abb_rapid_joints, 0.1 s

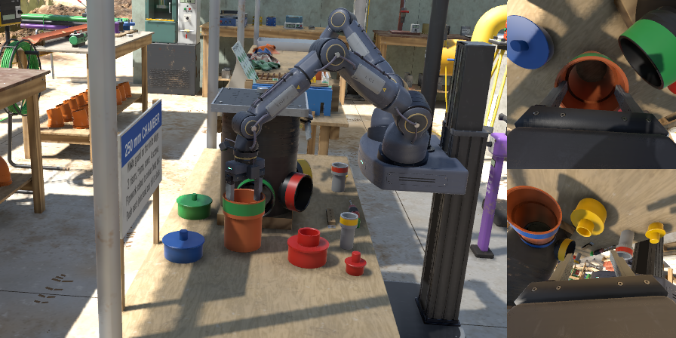R joints 23 37 -6 104 24 61 5, 385 -226 853, -15 70 -70, -77 -53 -37, 70. L joints 6 54 -32 69 9 53 -74, 551 419 808, -1 0 -100, -71 -71 0, 91. Torso joints 496. Base. Camera 440 2048 1420, 5 -95 -30, -100 -7 4
T_ROB_R: MoveAbsJ [22.9,37.0,-5.7,104.1,24.0,61.4,5.0], vmax, fine, tool0;
T_ROB_R: g_MoveTo 69.5;
T_ROB_L: MoveAbsJ [6.5,54.3,-31.5,69.0,8.5,52.9,-73.8], vmax, fine, tool0;
T_ROB_L: g_MoveTo 90.7;
Set_torso [496.0];
Set_base [0.0,0.0,0.0];

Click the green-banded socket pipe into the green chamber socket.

T_ROB_R: MoveAbsJ [22.9,37.0,-5.7,104.2,24.0,61.3,4.9], vmax, fine, tool0;
T_ROB_L: MoveAbsJ [4.7,50.2,-32.3,70.7,7.2,55.4,-73.4], vmax, fine, tool0;
T_ROB_L: g_MoveTo 93.1;
Set_base [0.1,-0.1,0.0];
